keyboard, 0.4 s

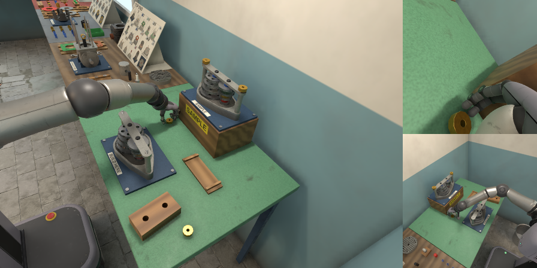R -76 617 767, 0 100 0, 73 -1 68, 40, tips 13 13 105, 20 66 105, 5 65 105, -8 34 55. Base. Camera 636, 7 67 74, 99 -10 0

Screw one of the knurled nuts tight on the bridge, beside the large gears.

> f1 x7 thumb 0 5 0 index 0 -4 0 middle 0 -5 0
